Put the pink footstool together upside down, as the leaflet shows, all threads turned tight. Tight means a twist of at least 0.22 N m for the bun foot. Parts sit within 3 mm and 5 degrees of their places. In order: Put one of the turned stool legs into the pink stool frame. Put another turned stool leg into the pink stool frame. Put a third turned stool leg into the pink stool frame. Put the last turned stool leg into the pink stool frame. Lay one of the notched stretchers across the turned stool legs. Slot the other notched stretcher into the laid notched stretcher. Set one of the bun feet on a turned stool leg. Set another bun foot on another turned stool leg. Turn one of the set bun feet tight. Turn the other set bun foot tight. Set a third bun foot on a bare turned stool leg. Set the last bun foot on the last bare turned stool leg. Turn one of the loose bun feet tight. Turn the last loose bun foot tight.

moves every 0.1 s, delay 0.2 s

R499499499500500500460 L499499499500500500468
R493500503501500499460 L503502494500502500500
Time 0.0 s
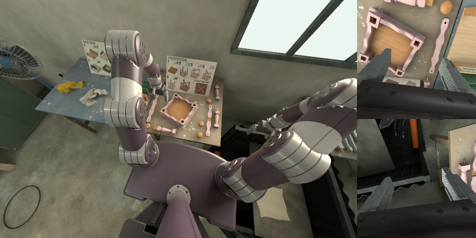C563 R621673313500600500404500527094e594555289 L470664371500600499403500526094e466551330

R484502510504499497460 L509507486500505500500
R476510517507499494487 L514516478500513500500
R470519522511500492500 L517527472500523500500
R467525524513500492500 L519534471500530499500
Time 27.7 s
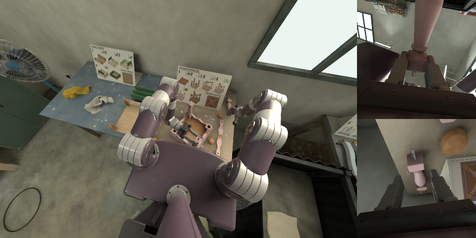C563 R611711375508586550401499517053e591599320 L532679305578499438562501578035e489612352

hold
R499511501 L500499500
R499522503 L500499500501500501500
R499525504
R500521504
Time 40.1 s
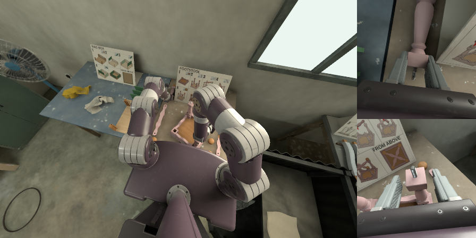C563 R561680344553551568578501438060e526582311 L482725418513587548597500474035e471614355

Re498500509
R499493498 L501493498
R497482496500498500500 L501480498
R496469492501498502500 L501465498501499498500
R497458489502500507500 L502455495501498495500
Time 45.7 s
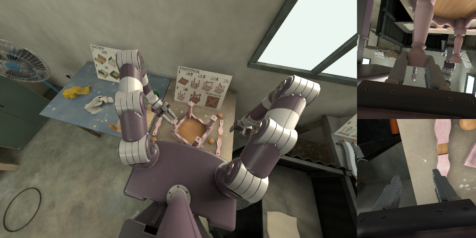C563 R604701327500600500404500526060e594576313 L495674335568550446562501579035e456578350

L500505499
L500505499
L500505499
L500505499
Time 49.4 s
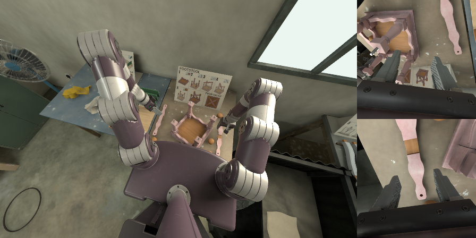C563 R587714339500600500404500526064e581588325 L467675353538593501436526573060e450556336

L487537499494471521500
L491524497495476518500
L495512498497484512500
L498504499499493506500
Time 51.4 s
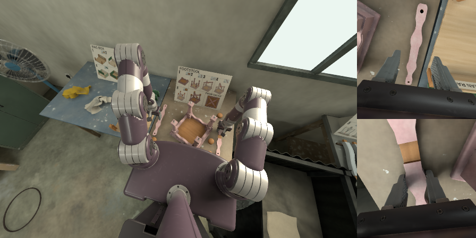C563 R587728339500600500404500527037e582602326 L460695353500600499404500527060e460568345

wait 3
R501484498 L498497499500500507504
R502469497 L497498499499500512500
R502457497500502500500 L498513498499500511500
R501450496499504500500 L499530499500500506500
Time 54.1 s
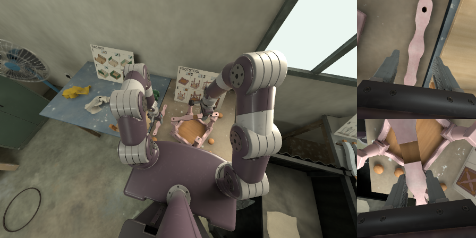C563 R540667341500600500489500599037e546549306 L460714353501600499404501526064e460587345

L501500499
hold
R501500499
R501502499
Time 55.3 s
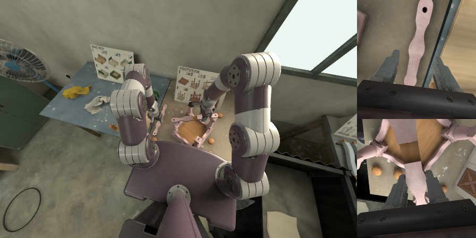C563 R541671342500600500489500599037e545552309 L460714353501600499404501526064e460587345

R500505499
R500505499
R500505499
R501505499
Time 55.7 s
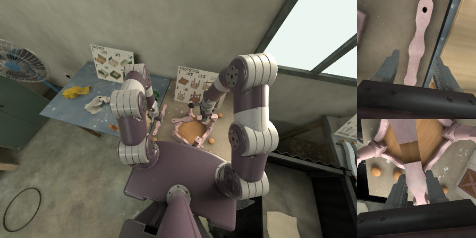C563 R540674342500600500489500599037e545554310 L460714353501600499404501526064e460587345

R501504499500500500500
R501504499
R500505499
R500506498
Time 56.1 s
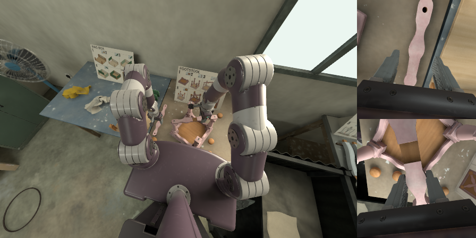C563 R541676342500600500489500599037e545555312 L460714353501600499404501526064e460587345

R501499499
hold
hold
R500499498
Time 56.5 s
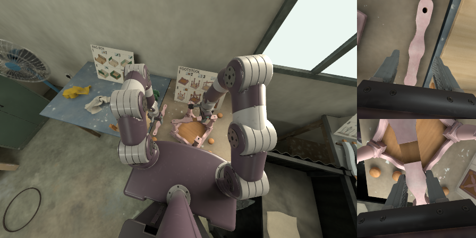C563 R541676342500600500489500599037e545555312 L460714353501600499404501526064e460587345

hold
hold
hold
L500511499
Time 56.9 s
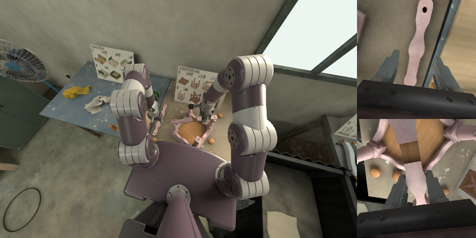C563 R541676342500600500489500599037e545555312 L460714353501600499404501526064e460587345

R500499499 L500523498
L500526498
L501522499
L501516499
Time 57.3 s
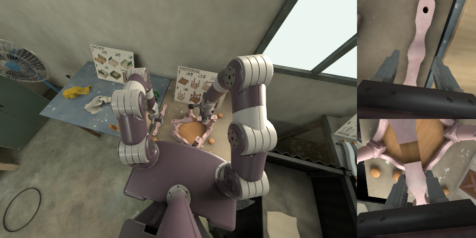C563 R541676342500600500489500599037e545555311 L460722353501600499404501526064e460595345

L501511499
L500505499
hold
hold
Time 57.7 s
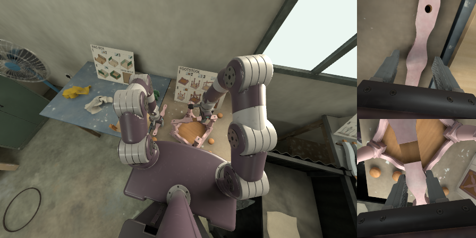C563 R541676342500600500489500599037e545555311 L460728353501600499404501526064e460601345

L501499499500500501460
L501500499500500501460
L501500499500500500460
L500499499500500499490
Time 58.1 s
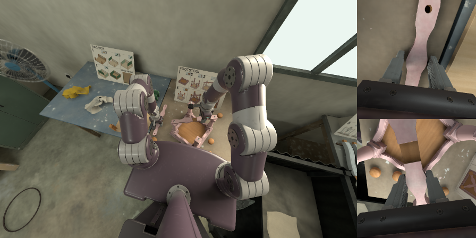C563 R541676342500600500489500599037e545555311 L460728353500600499404500526037e460601345

L500499499501500500490
L500499499501500500490
hold
hold
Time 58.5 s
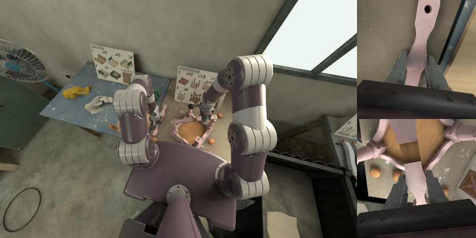C563 R541676342500600500489500599037e545555311 L460728353500600499403500526037e460601345

hold
hold
R501499499500500500525
hold
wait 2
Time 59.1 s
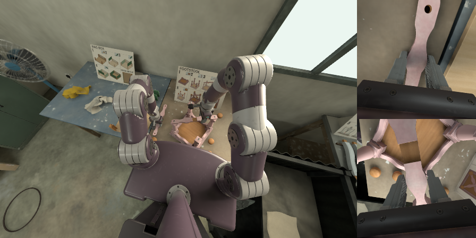C563 R541676342500600500489500599062e545555311 L460728353500600499403500526037e460601345

R501493498 L500493500
R503481498 L500481501500500501500
R507468498 L500468503500500502500
R512459497 L500458502500499504500
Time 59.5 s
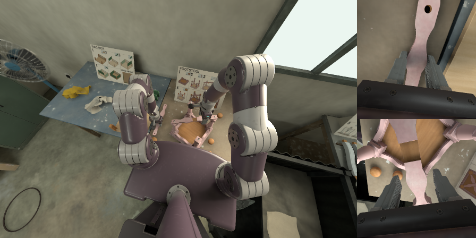C563 R541672342500600500489500599062e546553309 L460724353500600499403500526037e460597345

R517455496500499500500 L502451502500499505500
R522453497500495500500 L504448502499498506500
R531460499499488500500 L507447500499497507500
R541472501499480500500 L510447498500497507500
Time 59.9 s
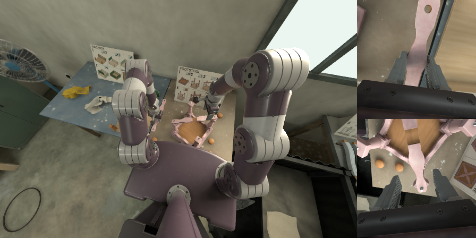C563 R548654341500600501486499599062e551542297 L460704356493600500403493525037e464578348

R547489502499474499500 L516448496501497506500
R549506502500471499500 L521450493501496503500
R547521502500472499500 L526453491501496501500
R544530502500473499500 L531456489501496500500
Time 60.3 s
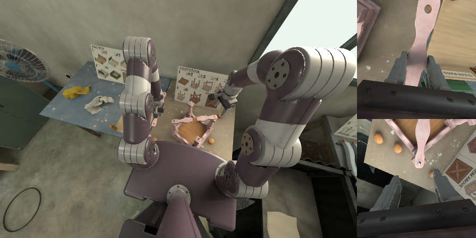C563 R566648342499600500453500588062e560540294 L466682355485599501403485519037e472557339

R540535503500475499500 L536460488502495499500
R538538503500476499500 L541464486503494498500
R536540503500478499500 L544470484503494498500
R534542503501479499500 L546476482502494498500
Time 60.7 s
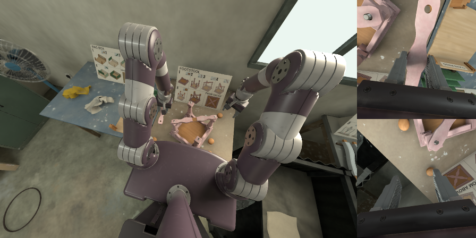C563 R583663344499600499424500565062e570549304 L481665351485599504402485512037e480544323

R532543503501480499500 L548482480502494498500
R530544503501481499500 L550487479503494497500
R529544503501483499500 L551493478503494496500
R528545502501487499500 L551500476503494496500
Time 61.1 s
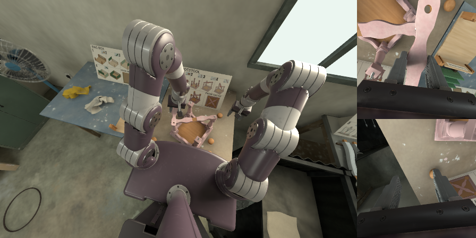C563 R597681345499600499408500540062e582564312 L500657343486599507401486502037e488539311

R525542502501492499500 L549508474500493495500
R520535502 L547516472497493492500
R513523501 L538521474494494491500
R505510500 L526523478493496491500
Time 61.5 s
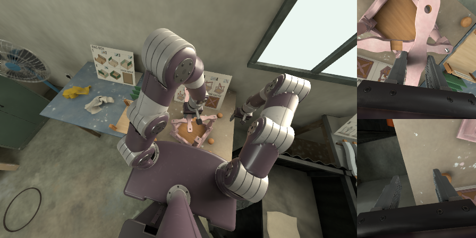C563 R607698347499600500404499528062e590580317 L521660332491599507401492492037e498542307

L514517485494497493500
L504508493
hold
hold
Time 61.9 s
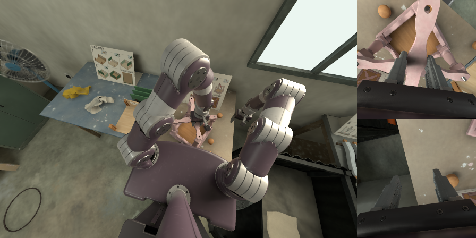C563 R609701347500600500404500528062e591582317 L528667326499600499401499488037e504547308

hold
L499500499
L499502499
L498504498501499499500
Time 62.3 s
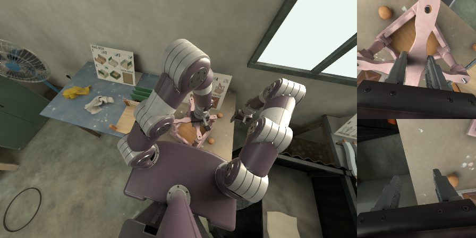C563 R609701347500600500404500528062e591582317 L528667326499600499401499488037e504547309

L498505499
L498505499501500500500
L499505500
L499505500
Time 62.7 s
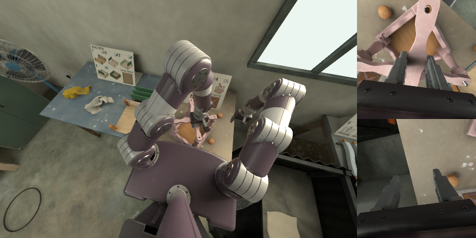C563 R609701347500600500404500528062e591582317 L528670326500600500401500487037e506548309

L499505500
L499504499
L499504499
L499505499
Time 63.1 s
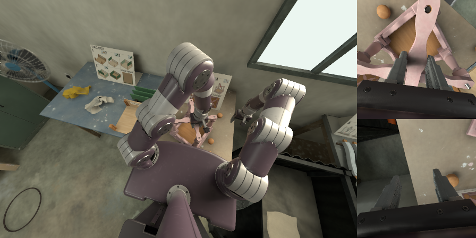C563 R609701347500600500404500528062e591582317 L528672326500600500401500488037e507550310

L498506499
L498506500
L499506500
L499499500
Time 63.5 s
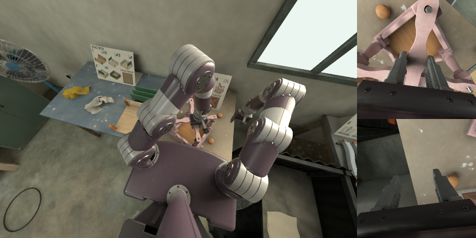C563 R609701347500600500404500528062e591582318 L528674326500600501401500488037e508551311

hold
hold
hold
hold
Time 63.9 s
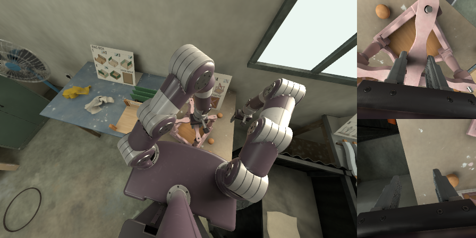C563 R609701347500600500404500528062e591582317 L528674326500600500401500487037e508551311

hold
L499499499
hold
L498498499499500500500
L498496499497500499500
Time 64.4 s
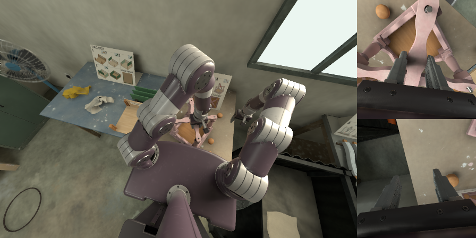C563 R609701347500600500404500528062e591582317 L528674326500600500401500487037e508551311

L498494500496500499500
L498494500495500499500
L498496499496500499500
L498498499
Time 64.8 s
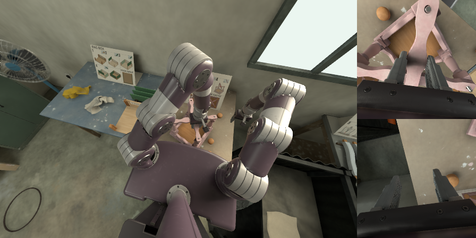C563 R609701347500600500404500528062e591582317 L528672326501600496401500488037e506550312

hold
hold
hold
hold
L498499499
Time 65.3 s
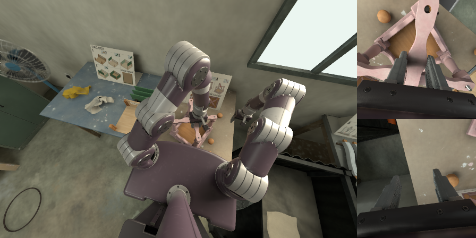C563 R609701347500600500404500528062e591582317 L528672326501600493401500488037e506550313

L497499499
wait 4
L500499500
L501501500499500499500
L500503499
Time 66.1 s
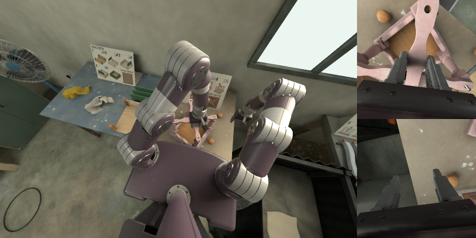C563 R609701347500600500404500528062e591582317 L528672326501600493401500488037e505550313

L499505499
L499505500
L499505500
L499504500501500500500
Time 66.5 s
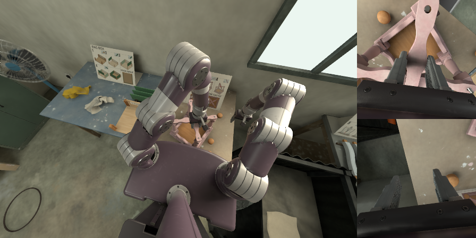C563 R609701347500600500404500528062e591582317 L528674326502600492401501488037e507552314

L499504499
L499505499
L499505499
L499499499
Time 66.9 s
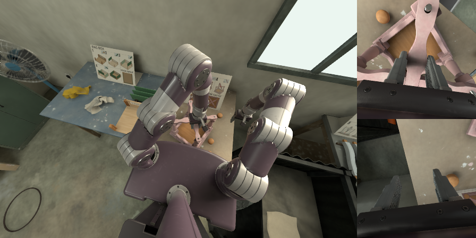C563 R609701347500600500404500528062e591582317 L528676326501600493401501488037e508553315

hold
hold
hold
hold
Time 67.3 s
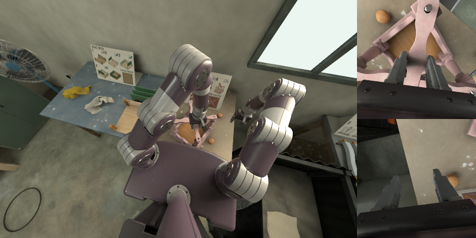C563 R609701347500600500404500528062e591582317 L528676326502600493401501488037e508553315

hold
L499499500500500500525
hold
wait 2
R497498502500497500510 L498496499
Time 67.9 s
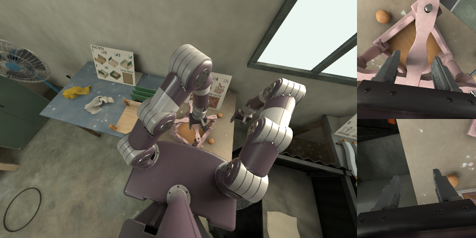C563 R609701347500600500404500528062e591582317 L528676326502600493401501488062e508553315

R491494511500487500500 L498484499
R484493522500476500500 L497470500
R476500532500467500500 L494457502500499500500
R470510539501463500500 L488450503500497500500
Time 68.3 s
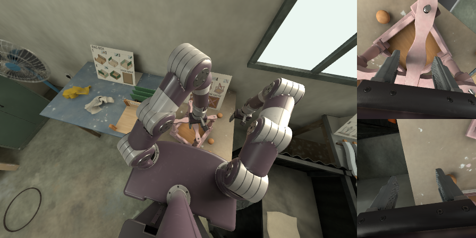C563 R607700350500600500401500515072e588582319 L528671326502600493401501488062e504548312

R469518542501462500500 L480451505500493500500
R471523539501463500500 L470459507499488500500
R478525530501467500500 L460479510499483501500
R485523520501473500500 L453500512500480501500
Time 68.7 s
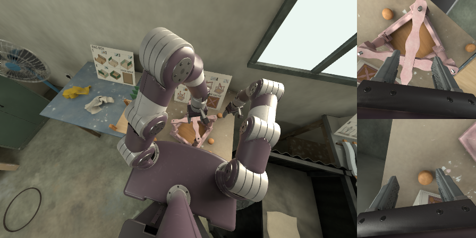C563 R595705367500600499408500462072e579595327 L522652328503600493402502481062e489536304

R493514509501485500500 L452517511500480501500
R498505502 L456526509500483501500
R500500500 L464528507500489501500e494513524
R500499499501500500500 L473524505500495501500
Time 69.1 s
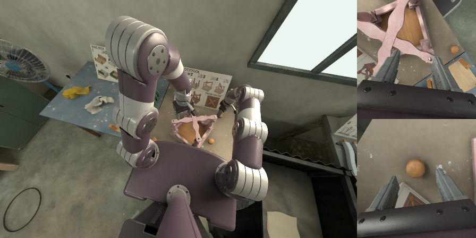C563 R590713374500600499424499435072e576604329 L504653333505600493411502454062e481536309

L485514502501498501500
hold
hold
hold
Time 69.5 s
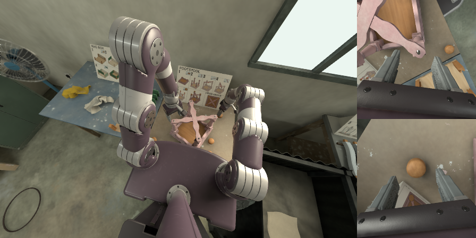C563 R590712374500600500424500435072e577603328 L495660335505600494415501448062e480539314

hold
hold
hold
L501499499
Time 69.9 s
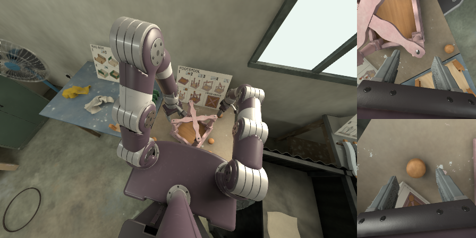C563 R590712374500600500424500435072e577603329 L495660335505600494415501448062e480539314

hold
hold
hold
R500511499
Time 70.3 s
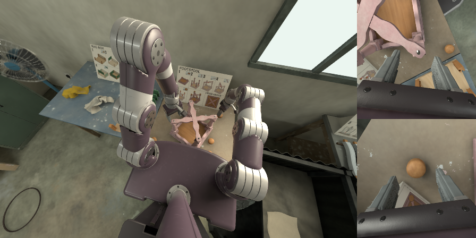C563 R590712374500600500424500435072e576603329 L495660335505600494415501448062e480539314

R500523499500500499500
R500526499
R500523500
R500518499
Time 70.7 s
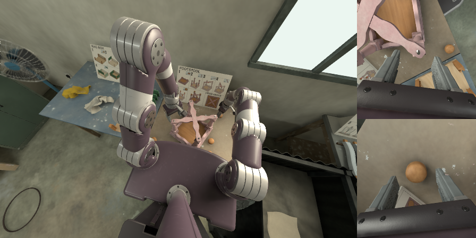C563 R591720374501600500424500435072e576611329 L495660335505600494415501448062e480539314

R499512499 L499500499
R499506499
hold
R500499499
